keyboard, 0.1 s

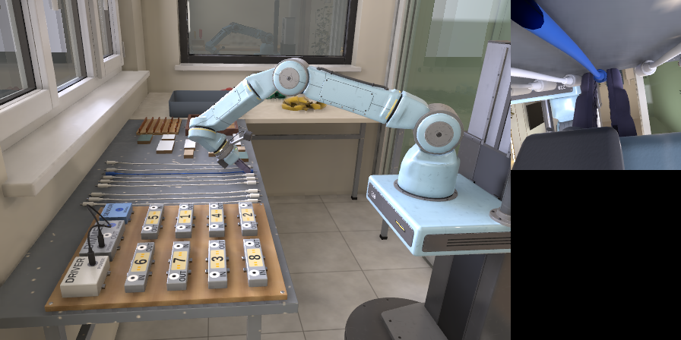R -18 486 1215, 72 69 6, -10 1 100, 11. Camera 500, 1 37 93, 100 -2 0

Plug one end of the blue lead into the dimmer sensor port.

> x11
